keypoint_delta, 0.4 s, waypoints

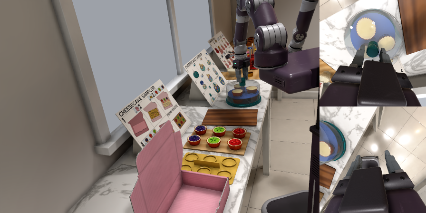R 663 530 1476, -10 94 32, 95 0 30, 69. L 402 544 1486, 0 100 -1, -84 0 -54, 46. Base. Camera 686, -7 39 92, 98 17 0

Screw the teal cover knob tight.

R500500500500500500500500500 L499500500544499470460500528 B500500500
